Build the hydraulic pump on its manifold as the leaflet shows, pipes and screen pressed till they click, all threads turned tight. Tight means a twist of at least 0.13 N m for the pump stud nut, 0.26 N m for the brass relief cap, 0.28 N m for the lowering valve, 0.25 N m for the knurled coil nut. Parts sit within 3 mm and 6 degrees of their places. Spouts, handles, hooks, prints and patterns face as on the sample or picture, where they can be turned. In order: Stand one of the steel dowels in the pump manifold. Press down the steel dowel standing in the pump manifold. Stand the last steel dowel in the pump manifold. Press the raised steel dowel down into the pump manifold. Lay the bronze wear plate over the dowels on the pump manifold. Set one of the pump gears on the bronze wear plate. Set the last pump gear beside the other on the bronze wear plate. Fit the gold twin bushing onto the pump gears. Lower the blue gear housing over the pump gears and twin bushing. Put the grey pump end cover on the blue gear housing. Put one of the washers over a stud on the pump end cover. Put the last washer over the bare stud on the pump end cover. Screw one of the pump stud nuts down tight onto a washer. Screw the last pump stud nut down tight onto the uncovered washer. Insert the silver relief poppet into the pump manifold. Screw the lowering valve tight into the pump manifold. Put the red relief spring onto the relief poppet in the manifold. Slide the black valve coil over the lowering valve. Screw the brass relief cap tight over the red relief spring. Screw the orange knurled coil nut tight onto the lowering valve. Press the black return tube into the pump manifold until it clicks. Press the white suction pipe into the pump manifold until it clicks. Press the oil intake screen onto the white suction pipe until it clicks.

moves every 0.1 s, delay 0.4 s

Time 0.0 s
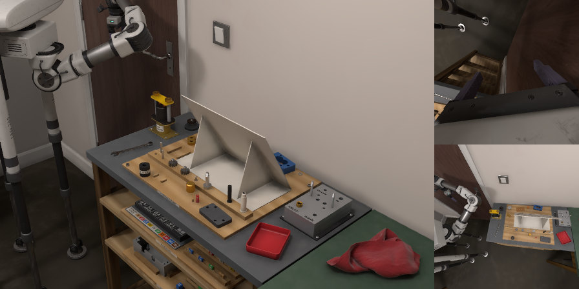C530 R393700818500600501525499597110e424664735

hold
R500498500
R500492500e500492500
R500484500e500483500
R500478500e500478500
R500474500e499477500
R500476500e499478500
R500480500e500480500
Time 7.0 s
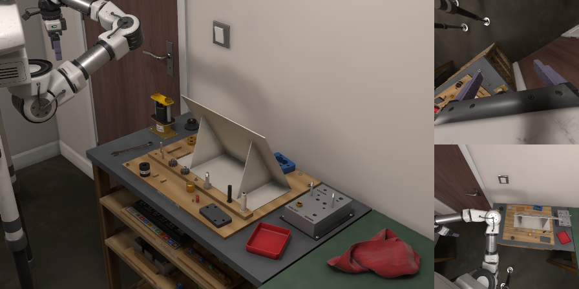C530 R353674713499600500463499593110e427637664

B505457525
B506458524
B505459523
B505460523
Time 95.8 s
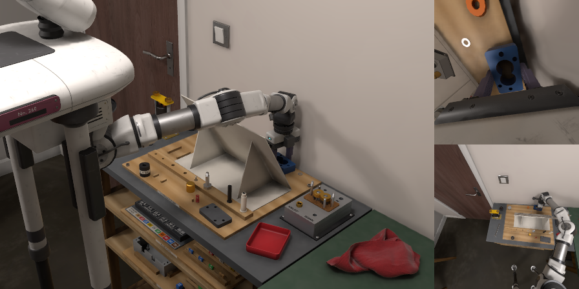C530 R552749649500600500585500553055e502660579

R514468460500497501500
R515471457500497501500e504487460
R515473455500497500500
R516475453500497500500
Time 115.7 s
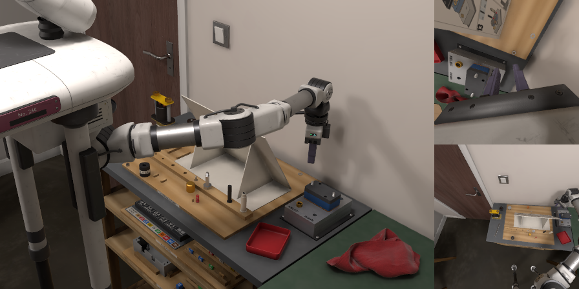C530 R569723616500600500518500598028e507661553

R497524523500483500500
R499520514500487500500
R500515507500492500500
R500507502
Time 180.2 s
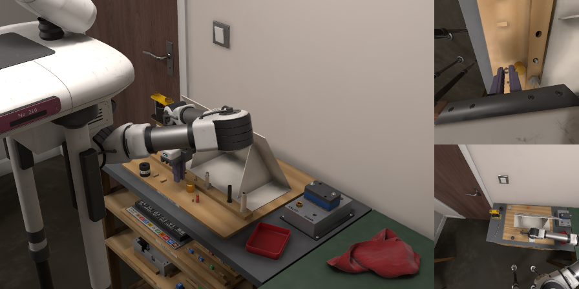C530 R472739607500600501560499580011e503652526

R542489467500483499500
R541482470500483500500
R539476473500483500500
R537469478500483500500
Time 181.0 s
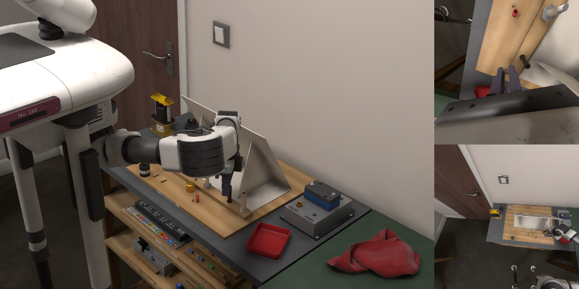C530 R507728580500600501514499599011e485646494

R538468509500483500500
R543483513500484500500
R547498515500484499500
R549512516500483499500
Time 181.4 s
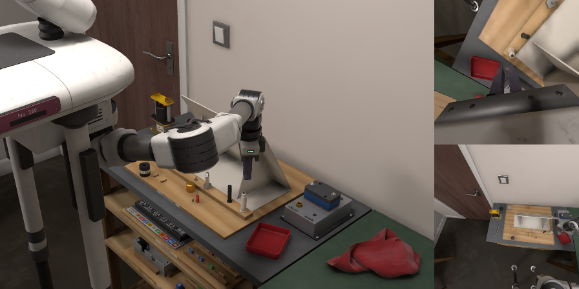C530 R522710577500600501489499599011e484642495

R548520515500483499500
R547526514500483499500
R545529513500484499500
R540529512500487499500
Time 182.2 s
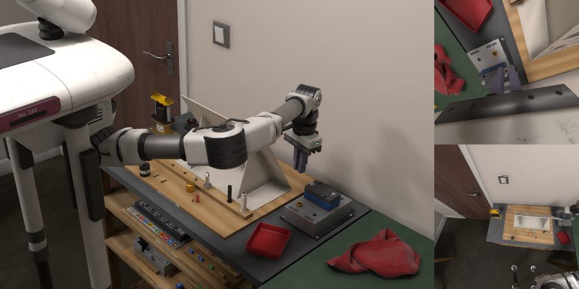C530 R561719588499600501444499583011e502656520

R502502500500500499500
hold
hold
hold
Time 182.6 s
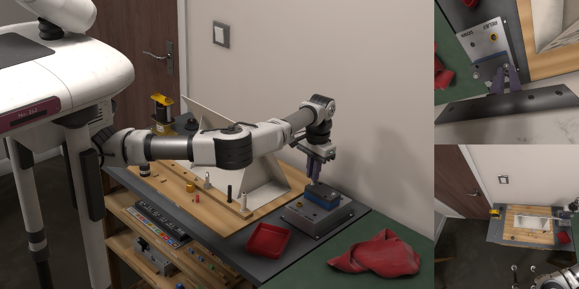C530 R568725591500600500441499581011e504661526

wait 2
R500501501
R499503501
R499505500
R500505499
R500505500
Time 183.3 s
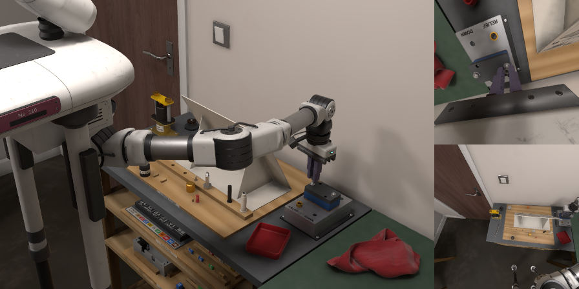C530 R568725590500600500441500581011e504661526

R500505500
R500505500
R500504500
R500503500
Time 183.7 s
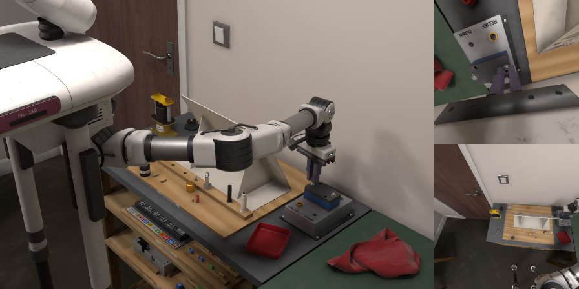C530 R568727590500600500441500581011e504662526

hold
hold
R500502501500510500500
R500502501500522500500
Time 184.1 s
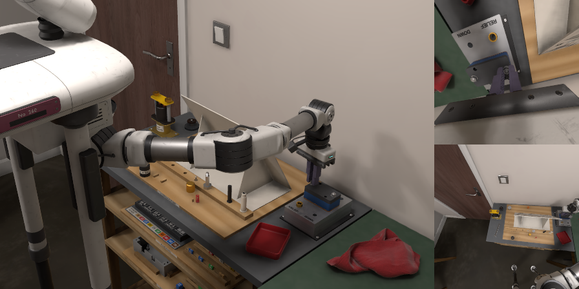C530 R568729590500600500441500581011e504662526

R500502500500537500500
R500502500500549500500
R500502500500555501500
R500502500500556501500
R500502500500556500500
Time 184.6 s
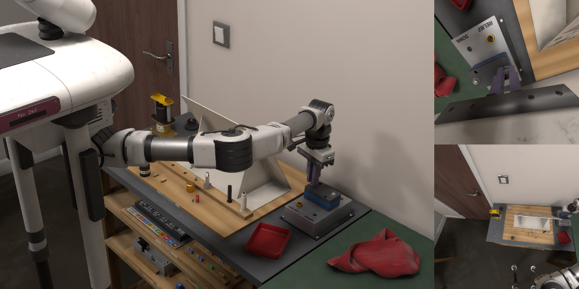C530 R568729590500600500460500592011e504662526

R500502500500556500500
R500502500500556500500
R500502500500556500500
R500502500500556501500
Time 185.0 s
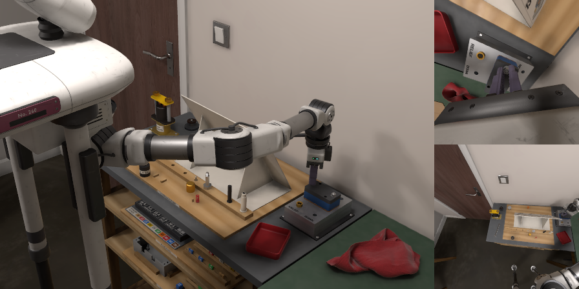C530 R568729590500600500539500592011e504660526

R500502500500556501500
R500502500499555501500e499491504
R499502500499555501500
R499502500500556500500
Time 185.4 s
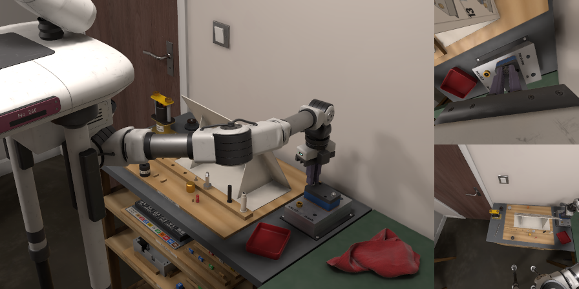C530 R568729591500600501595500532011e504658527

R499502500500556500500
R499502499499556501500
R499502500500556501500
R499502500500555501500
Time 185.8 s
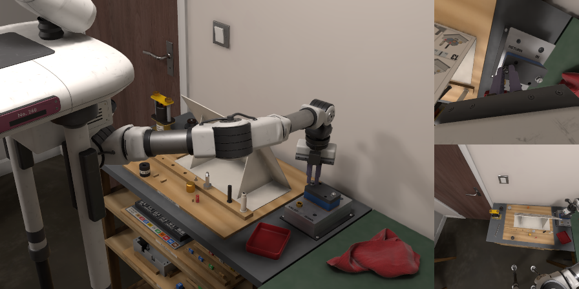C530 R568729591500600500588500452011e504654528

R499502500499555501500
R499502500499556501500
R499502500500556501500
R499502500500555501500
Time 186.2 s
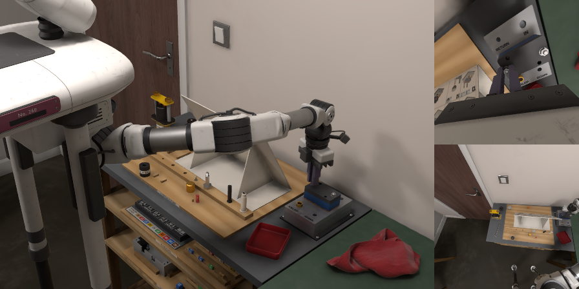C530 R568729591500600501523501403011e503651529

R499502500499555501500
R499502500499556501500
R499502500500556501500
R499501500500555500500e500499500
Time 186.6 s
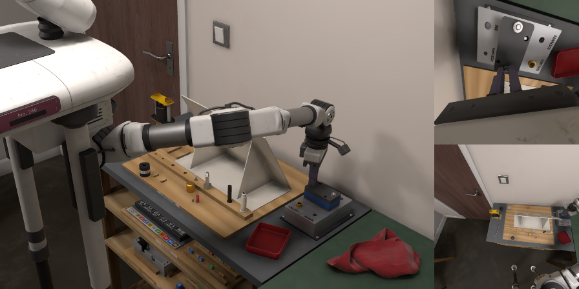C530 R568729590500600501443501418011e503648531

R499501500499553501500
R499501500500543501500
R499501500500529500510
R499501500500515500500
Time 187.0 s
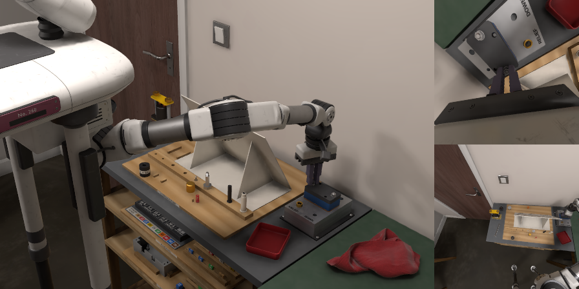C530 R568729590500600501401500487011e502645532

hold
hold
R500500500500496500500
R500500500500481500500
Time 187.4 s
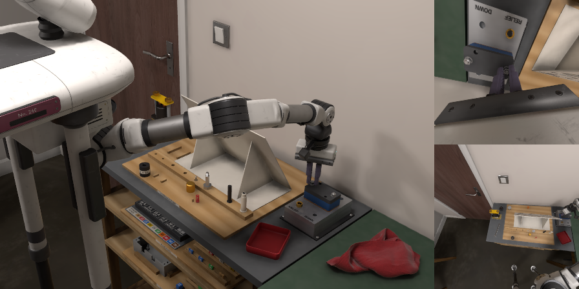C530 R568729590501600500409500542011e502643533

R501500500500465500500
R501500500500454500500
R500500501500448500500
R500500500500445500500
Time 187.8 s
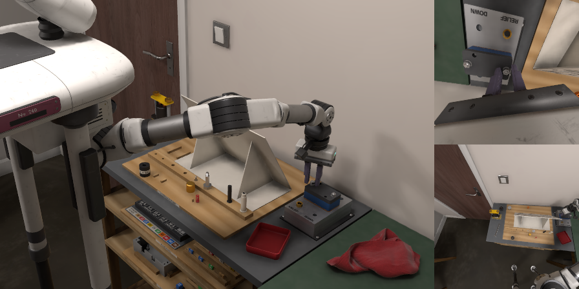C530 R568729590500600500407500538021e502644533

R500500500500445500500
R500500500500445500500
R500500500500445500500
R500500500501445500500
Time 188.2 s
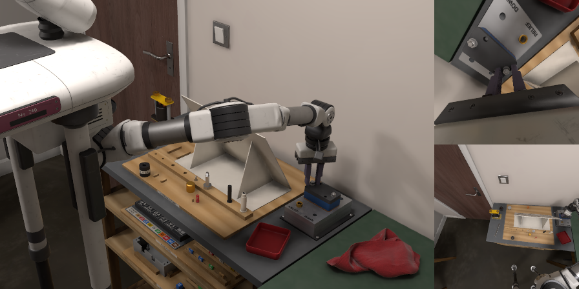C530 R568729591500600500405500468021e503648531

R500500500501445500500
R500500500500445499500
R500500500500445499500
R500500500500445500500
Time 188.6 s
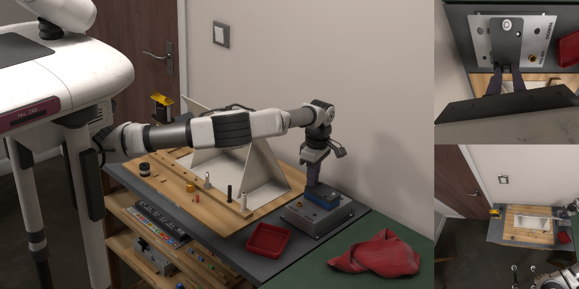C530 R568729590500600500460500408021e504652529

R500500500500444500500
R500500500500444500500
R500500500500445500500
R500500500500445500500
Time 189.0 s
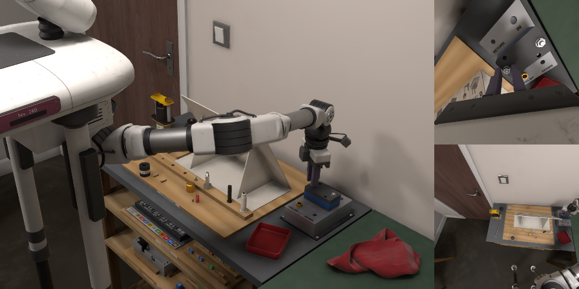C530 R568729590500600500541500409021e504655528

R500500501501445500500
R500500500500445500500
R500500500500445500500
R500500501500445500500
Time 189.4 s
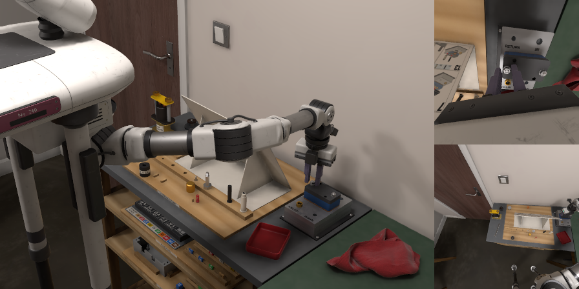C530 R568729590500600500595500469021e504658527

R500501500500445500500
R500500500500445500500
R500500500500446500500
R500500499500450500500
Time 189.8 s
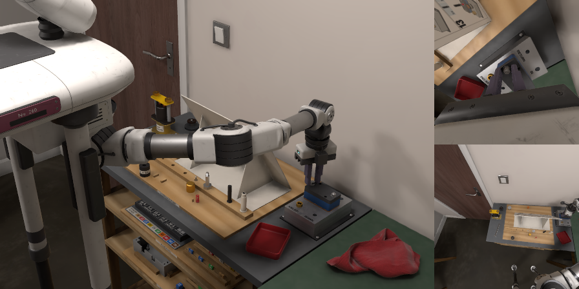C530 R568729591500600500587500550021e504660527

R500500500500458500479
R500500500500475500500
R500500500500491500500
hold
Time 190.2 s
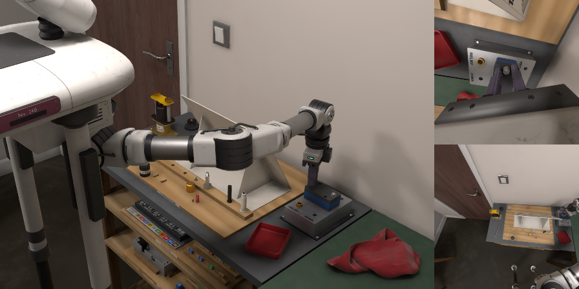C530 R568729591500600500523500597021e504662526

hold
hold
hold
hold
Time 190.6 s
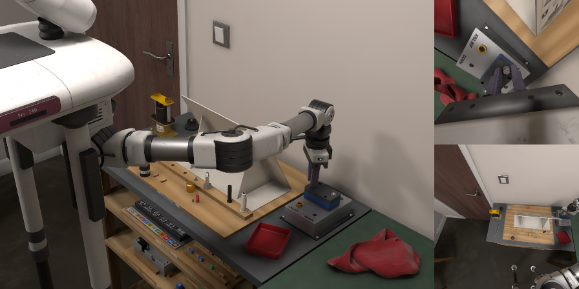C530 R568729591500600500492500600016e505663526

R500500500500509500500
R500500500500521500500
R500500500500535500500
R500500500500547500500
R500500500500553500500
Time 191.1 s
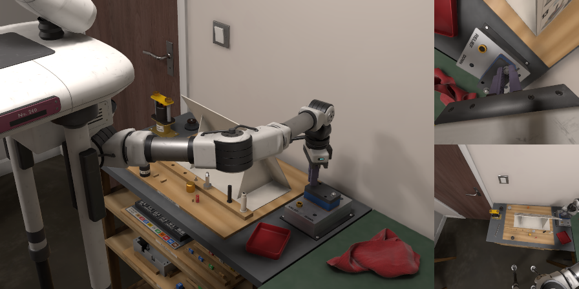C530 R568729590500600500494500600011e504662526

R500500500500554500500
R500500500500554500500
R500500500500554501500
R500500500500554501500
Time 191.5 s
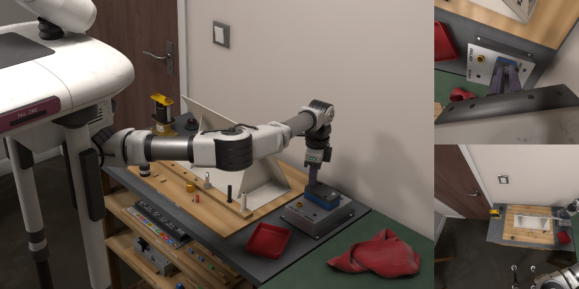C530 R568729590500600500550500587011e504661526

R500500500500554500500
R500500500500554500500
R499500500500554500500
R499500500499554500500
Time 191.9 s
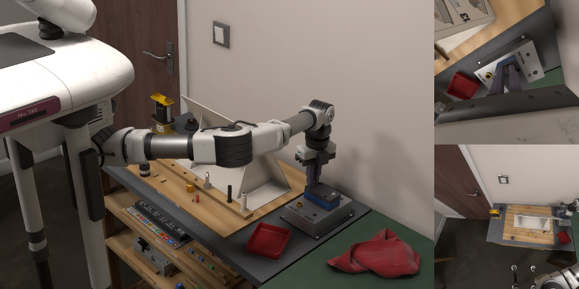C530 R568729591500600500597500523011e504659527

R499500500500554501500
R499500500500554501500
R499501500500554501500
R499501500500554501500
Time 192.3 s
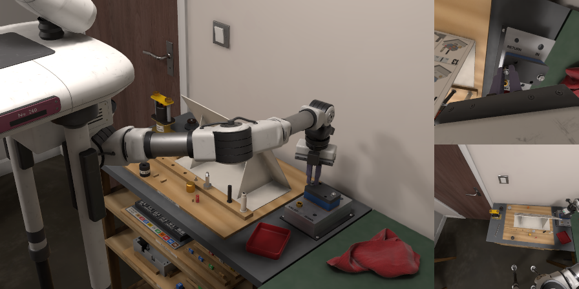C530 R568729591501600500583500445011e504657527

R499501500500554501500
R499501500500554501500
R499501500500554501500
R499501500500554501500
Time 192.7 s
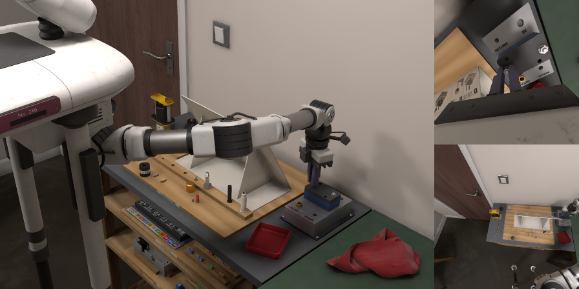C530 R568729591500600500517500401011e504654528

R499501500499554501500
R499501500500554501500
R499501500500554501500
R499501500500554501500
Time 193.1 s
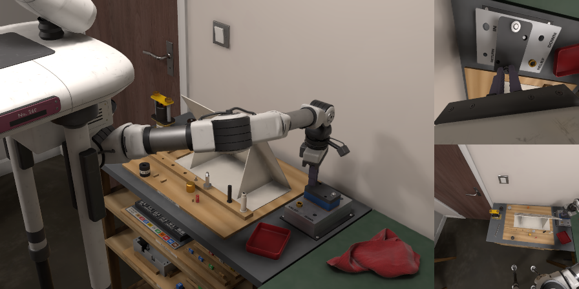C530 R568729590500600501439501421011e503651529

R499501500499552501500
R499501500499541501500
R499501500500527500510
R499501500500513500500
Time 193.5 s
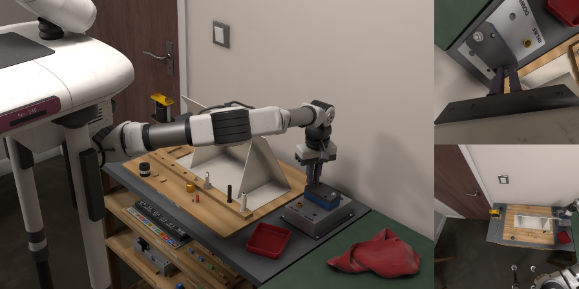C530 R568729590500600501401500490011e503647531

hold
hold
R500500500500496500500
R501499500500481500500
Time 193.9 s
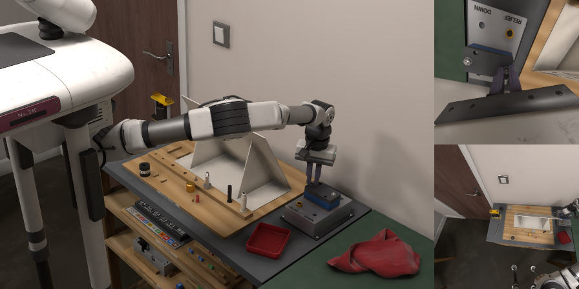C530 R568729590501600500409500542011e502645533

R501500500500465500500
R500500500500454500500
R500500500500448500500
R500500500500445500500
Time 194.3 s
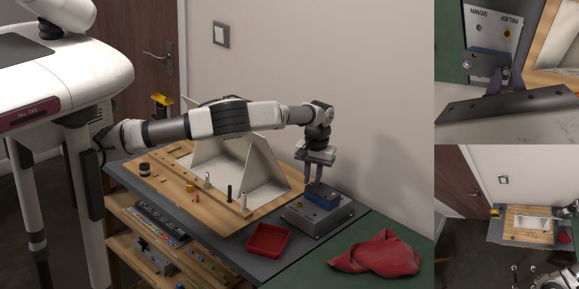C530 R568729590500600500407500538021e502646532

R500500500500445500500
R501500500501445500500
R500500500501445500500
R500500500500445499500
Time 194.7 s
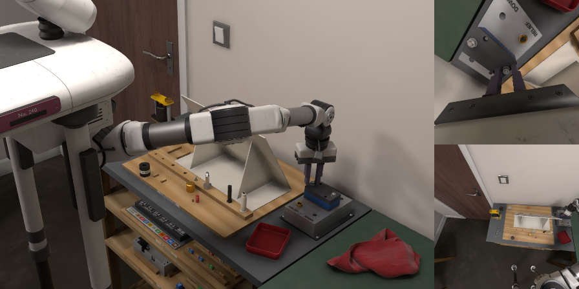C530 R568729591500600500405500468021e503649531

R500500500500445499500
R500500500500445500500
R500500500500445500500
R500500501500445500500
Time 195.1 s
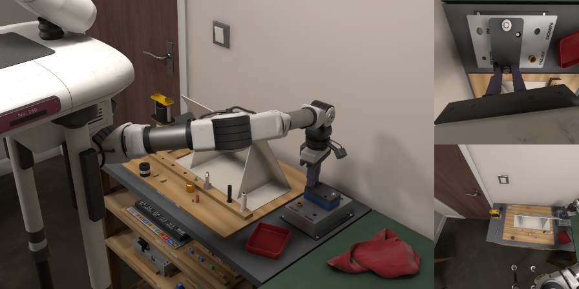C530 R568729590500600500460500408021e504653529

R500500500500445500500
R500500500501445500500
R500500500500444500500
R500500500500444500500
